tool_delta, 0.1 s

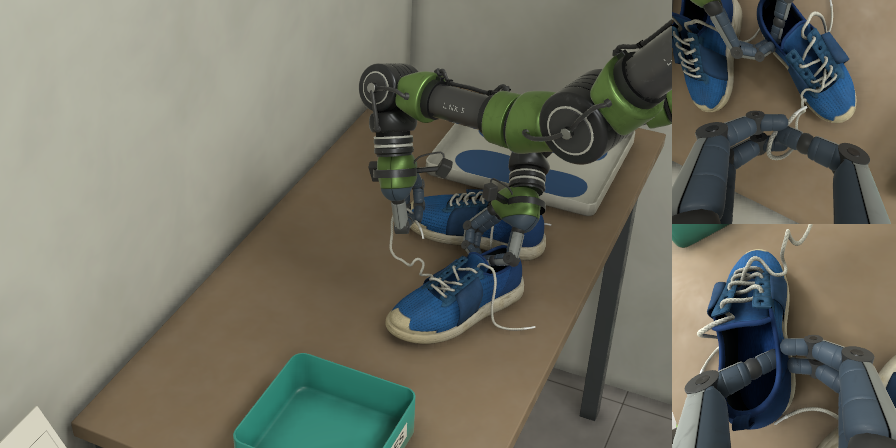R 223 1158 1477, -58 74 -33, -49 0 87, 1, tips 0 -10 129, 12 5 129, -12 10 131. L 110 1059 1454, 22 96 15, -20 19 -96, 0, tips 0 1 127, 12 -5 130, -12 -2 129. Base. Camera 1213, -1 59 81, 100 1 0

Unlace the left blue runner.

R494499504499500500500t500515489i500490494m500487492 L499499499500500500500t500486489i500512493m500510494 B500500500
